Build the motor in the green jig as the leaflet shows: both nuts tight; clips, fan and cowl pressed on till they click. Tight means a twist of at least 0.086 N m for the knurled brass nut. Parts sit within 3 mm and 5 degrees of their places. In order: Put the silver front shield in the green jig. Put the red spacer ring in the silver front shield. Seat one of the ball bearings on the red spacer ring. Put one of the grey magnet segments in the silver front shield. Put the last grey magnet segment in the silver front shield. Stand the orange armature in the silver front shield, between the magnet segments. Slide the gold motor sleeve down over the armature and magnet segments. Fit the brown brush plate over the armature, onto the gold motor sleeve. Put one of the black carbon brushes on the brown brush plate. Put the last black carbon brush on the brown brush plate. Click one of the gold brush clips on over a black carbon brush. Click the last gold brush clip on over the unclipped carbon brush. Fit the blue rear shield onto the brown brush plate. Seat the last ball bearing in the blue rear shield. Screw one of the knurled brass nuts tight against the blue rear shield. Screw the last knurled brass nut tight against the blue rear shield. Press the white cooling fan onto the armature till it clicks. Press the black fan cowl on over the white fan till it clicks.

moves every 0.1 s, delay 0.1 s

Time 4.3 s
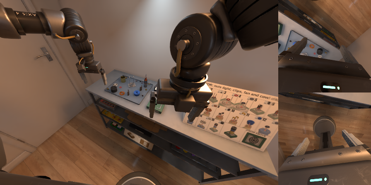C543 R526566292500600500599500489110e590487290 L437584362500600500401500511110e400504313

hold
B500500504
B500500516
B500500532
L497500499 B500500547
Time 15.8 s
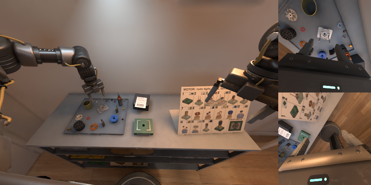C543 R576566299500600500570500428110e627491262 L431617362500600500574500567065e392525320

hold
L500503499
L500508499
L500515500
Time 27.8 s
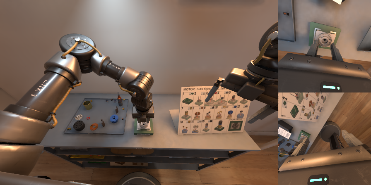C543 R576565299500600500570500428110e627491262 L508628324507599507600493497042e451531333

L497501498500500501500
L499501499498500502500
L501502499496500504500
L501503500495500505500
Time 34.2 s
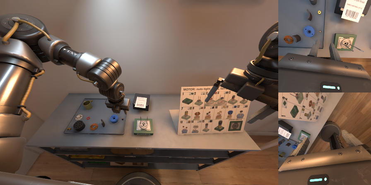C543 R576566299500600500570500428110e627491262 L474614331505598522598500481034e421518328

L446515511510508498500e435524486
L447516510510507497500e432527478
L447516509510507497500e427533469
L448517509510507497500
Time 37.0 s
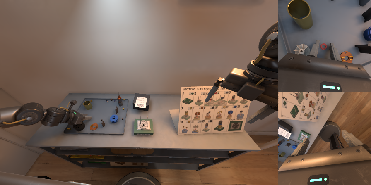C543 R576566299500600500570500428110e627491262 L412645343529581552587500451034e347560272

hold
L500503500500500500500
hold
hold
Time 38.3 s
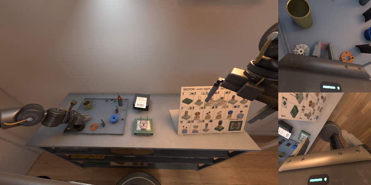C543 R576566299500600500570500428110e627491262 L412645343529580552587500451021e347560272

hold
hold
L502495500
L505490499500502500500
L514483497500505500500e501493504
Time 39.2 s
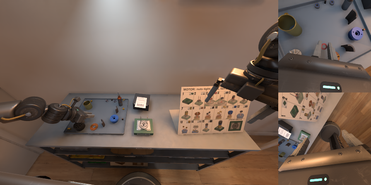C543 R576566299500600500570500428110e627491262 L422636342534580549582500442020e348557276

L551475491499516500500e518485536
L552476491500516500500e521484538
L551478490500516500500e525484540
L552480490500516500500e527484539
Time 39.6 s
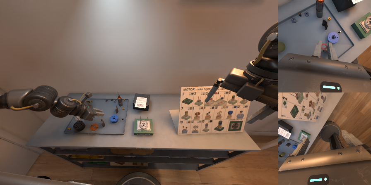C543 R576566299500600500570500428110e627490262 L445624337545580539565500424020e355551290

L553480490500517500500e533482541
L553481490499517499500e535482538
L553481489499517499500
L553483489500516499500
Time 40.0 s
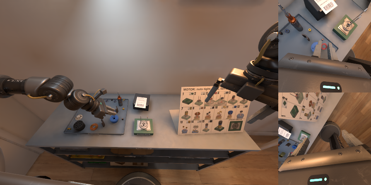C543 R576566299500600500570500428110e627491262 L467616333553580526545499411020e368544307

L554484489500517500500
L554485489500517500500e547485531
L553486490500517500500e547486527
L552489490500516499500e547490523
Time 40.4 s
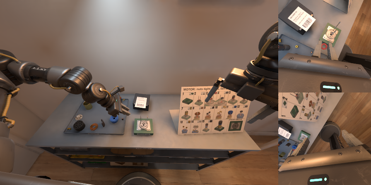C543 R576566299500600500570500428110e627491262 L489610329558581513522500402020e387538320

L549494489500515499500e545494520
L540501491500513499500
L529508494500510499500
L516520497
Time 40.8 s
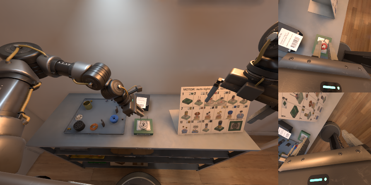C543 R576566299500600500570500428110e627491262 L508609325560580500501499400020e405535329

L504531498500502500500
L499541499500500500500
L499542500
L500536500e504526503
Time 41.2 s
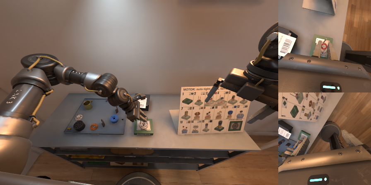C543 R576566299500600500570500428110e627491262 L510622324560580498498499400020e410545332

L500526500e503518502
L500515500
L499508499
hold
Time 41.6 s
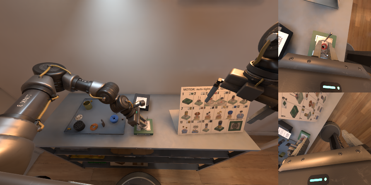C543 R576566299500600500570500428110e627491262 L511632324560580499499499400020e411554333

L499501500
hold
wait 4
L500501500
L500503500
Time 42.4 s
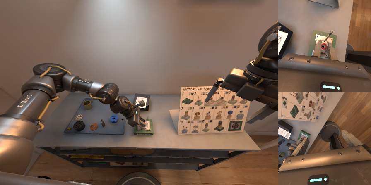C543 R576566299500600500570500428110e627491262 L510633324560580499499499400020e411555333

L500505500500501500500
L500505500
L500504500
L500503500
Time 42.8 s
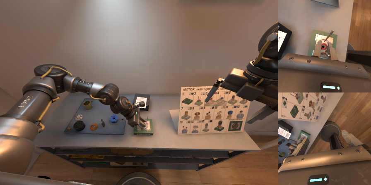C543 R576566299500600500570500428110e627491262 L510634324560580498498499400020e411556333

L500502500
hold
hold
L500502500500500500510
L500502500500500500509
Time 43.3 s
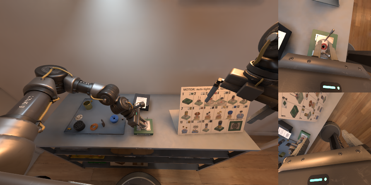C543 R576566299500600500570500428110e627491262 L510635324560580498498500400020e411557333

hold
hold
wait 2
L500497501
L500491501
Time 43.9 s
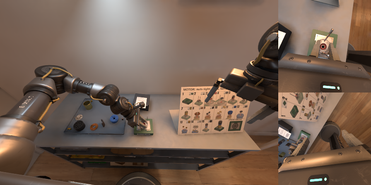C543 R576566299500600500570500428110e627491262 L510635324560580498498500400029e411557333

L500479500
L500469500
L500459500
L500456500e497463496
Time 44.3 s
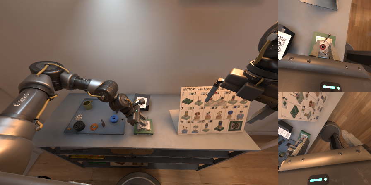C543 R576566299500600500570500428110e627491262 L510627324560580498498500400029e410551333

L497461502500498500500e496466494
L493470506500495501500
L483480515500489500500
L472488525500483500505
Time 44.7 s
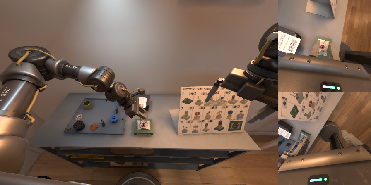C543 R576566299500600500570500428110e627491262 L509611326560580501501500400029e408537331

L463497531500478500500
L457501535500474500500
L456505536500473500500e470501485
L457508536500473500500e476502487
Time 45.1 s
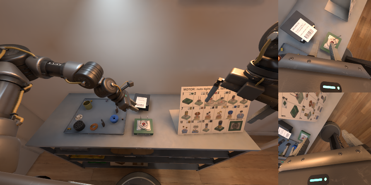C543 R576566299500600500570500428110e627491262 L495608338557580518531500405034e395536325

L456510536500473501500e478502488
L456511536500474501500
L456511535500474500500
L455513534500473500500
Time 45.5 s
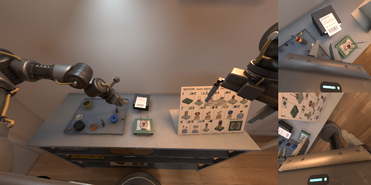C543 R576565299500600500570500428110e627491262 L479611351548580536561499421034e386537320

L455514534501474501500
L456515533501474501500e496504498
L456517533500474501500
L456518533500474500500
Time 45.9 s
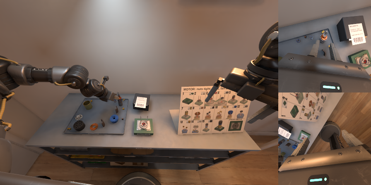C543 R576565299500600500570500428110e627491262 L458618367528580553588500453034e381540317

L457520531500475500500
L459521529501477501500
L467522523501481501500
L475523517500485501500
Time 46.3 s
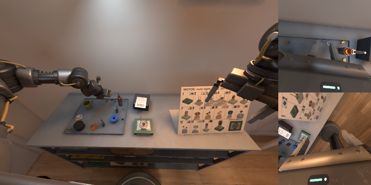C543 R576566299500600500570500428110e627491262 L440626380508580559599500487034e381545318

L487522510500491500500
L496520503e504510504
L500515499
L500507500
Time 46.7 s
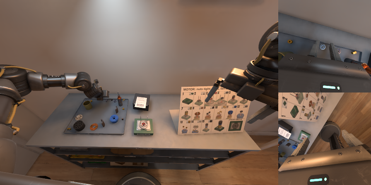C543 R576566299500600500570500428110e627491262 L433635385499580559600500501034e383550320

hold
hold
hold
L501502500
L500505500
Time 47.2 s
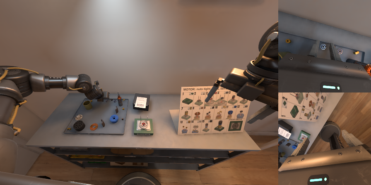C543 R576566299500600500570500428110e627491262 L433637385499580560600500501034e383551320

L500510500
L500513500
L500513499
L500512499
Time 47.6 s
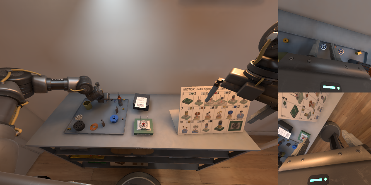C543 R576566299500600500570500428110e627491262 L433641385499580560600500501034e384554320

L500508500
L500504500
L500501500
hold
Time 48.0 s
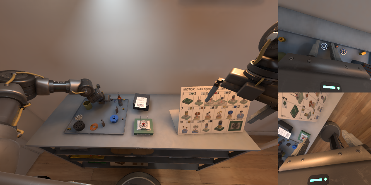C543 R576566299500600500570500428110e627491262 L433644385499580560600500501034e384556321

L500500500500500500466
hold
hold
hold
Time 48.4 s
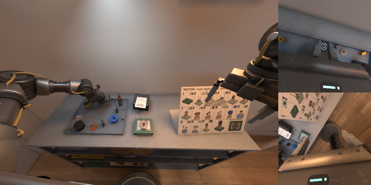C543 R576566299500600500570500428110e627491262 L433645385499580560600500501021e384556321

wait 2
L500495499
L500488499
L501477500500501500500
L503469498500502500500
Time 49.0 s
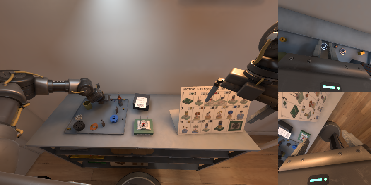C543 R576566299500600500570500428110e627491262 L433642385499580560600500501020e383555320

L513463491500507500500e497476497
L524462483500514500500e497474496
L534466476500520501500
L540472472500523500500
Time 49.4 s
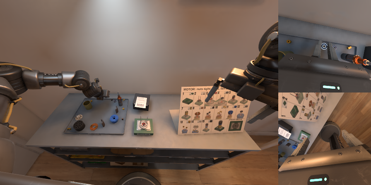C543 R576565299500600500570500428110e627491262 L438628381506580560600500490020e382546318

L544477469499525500500
L546480467499526500500
L547482466500527500500
L547484464500528499500e507492503
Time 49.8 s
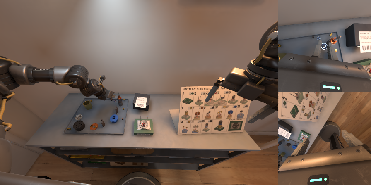C543 R576565299500600500570500428110e627491262 L456617369525580554590501457020e382540317

L548487463499528499500e509492505
L547489464499528499500e512493507
L547490464499528500500
L547490463500528500500
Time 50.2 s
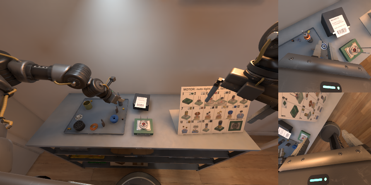C543 R576566299500600500570500428110e627491262 L475612354544580540567500426020e386537320

L547492462500528500500
L546493463499528499500
L545495463499527499500
L542498465499526499500e532499514
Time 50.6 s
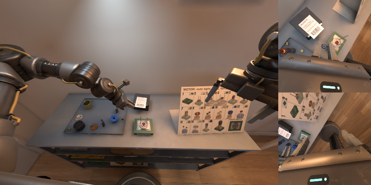C543 R576566299500600500570500428110e627491262 L494608338556580519532500405020e396535325

L534502471500522499500
L526506478500517500500
L514517487500509500500
L505529495
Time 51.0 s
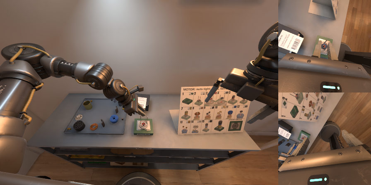C543 R576566299500600500570500428110e627491262 L509609326560580500501500400020e408536330

L499539499
L499542500
L499536500e503527503
Re500500500 L500527500e501519501
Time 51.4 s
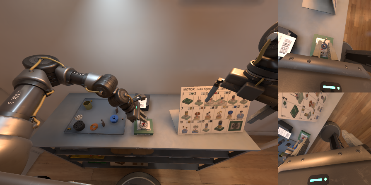C543 R576566299500600500570500428110e627491262 L511624324560580498498499400020e410548333

L500516500e500512500
L499508500e500508501
L499501500e500501501
hold
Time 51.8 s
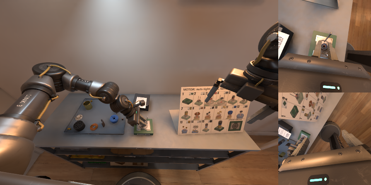C543 R576566299500600500570500428110e627491262 L510632324560580498498500400020e411554333

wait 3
L500500500
hold
hold
L500501500
L500504500
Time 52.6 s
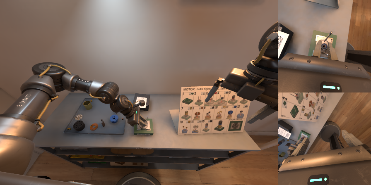C543 R576566299500600500570500428110e627491262 L510632324560580499498500400020e411554333

L500505501
L500504501
L500503500
L500503500
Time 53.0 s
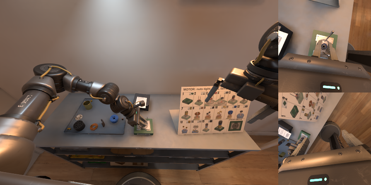C543 R576566299500600500570500428110e627491262 L510633325560580498498500400020e411556333

L499503500
L499503500
hold
hold
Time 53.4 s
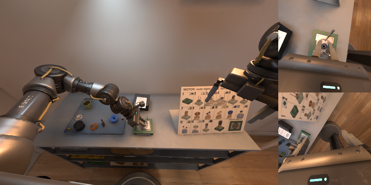C543 R576566299500600500570500428110e627491262 L510634325560580499498500400020e410557333

L500502500500500500510
L500501500500500500509
hold
hold
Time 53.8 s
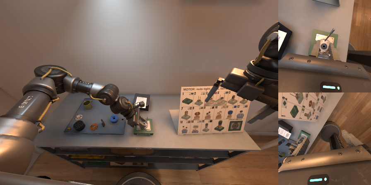C543 R576566299500600500570500428110e627491262 L510634325560580499498500400030e410557333

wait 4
L500497500
L500490500
L501478500
L501468500
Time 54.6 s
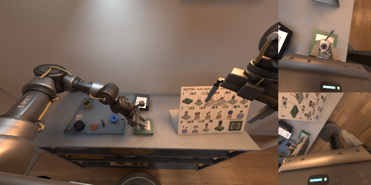C543 R576566299500600500570500428110e627491262 L510633325560580499498500400029e410555333

L501458499e499465497
L499454500e498460495
L496460503500497502500
L492470507500492503500
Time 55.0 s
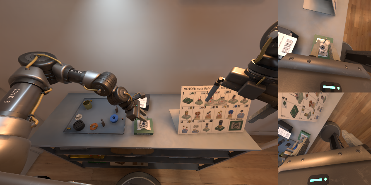C543 R576565299500600500570500428110e627490261 L510618325560580499498500400029e409541332

L482484513499485507500
L473494520498478510497
L467504523497473512500
L463510525496470513500
